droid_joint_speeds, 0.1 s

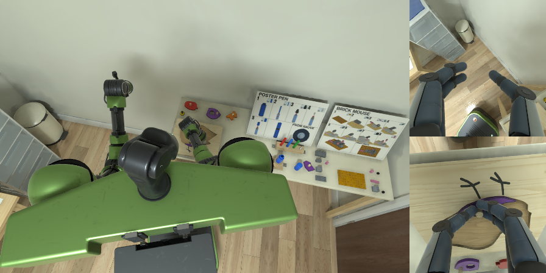R joints -12 19 56 -31 -93 -54, 536 -175 794, 5 6 -100, 33 94 7, 3, tips 0 -10 145, 12 6 144, -12 15 147. L joints -6 25 102 5 -87 110, 697 221 1157, 41 49 -77, 49 -83 -27, 39, tips 0 29 145, 12 -27 146, -12 -27 146. Torso joints 752. Base. Camera -128 -58 2176, 45 -11 -88, -16 -99 4

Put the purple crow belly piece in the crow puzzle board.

[0.00, -0.12, 0.42, -0.01, -0.26, -0.15, 0.92, 0.000, -0.012, 0.000, 0.000, 0.022, 0.000, 0.000, 0.017, 0.003, 0.00, -0.01, 0.01, 0.00, 0.00, 0.00, 0.69, 0.000, 0.000, 0.000, 0.000, 0.000, 0.000, 0.000, 0.000, 0.000, 0.000, 0.000, 0.000, 0.00]
